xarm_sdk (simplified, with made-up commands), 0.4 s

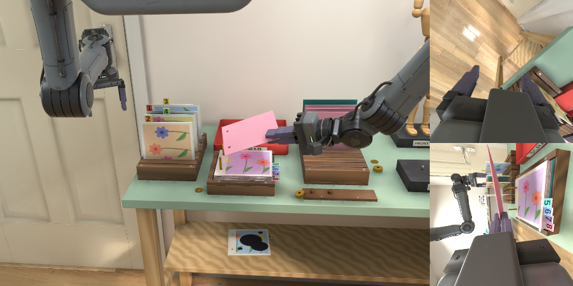R 218 -172 149, 31 92 -23, 14 -29 -95, 5. L 410 333 147, 0 0 -100, 50 -87 0, 94. Base. Camera -773 -166 599, 90 13 -43, 12 -99 -4
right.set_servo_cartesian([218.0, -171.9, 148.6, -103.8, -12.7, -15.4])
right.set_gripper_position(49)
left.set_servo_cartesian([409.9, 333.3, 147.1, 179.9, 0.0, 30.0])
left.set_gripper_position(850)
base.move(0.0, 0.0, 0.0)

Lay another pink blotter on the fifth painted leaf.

right.set_servo_cartesian([206.4, -150.1, 122.5, -100.2, -5.1, -23.8])
right.set_gripper_position(0)
left.set_servo_cartesian([410.1, 333.2, 146.8, 179.9, 0.0, 30.0])
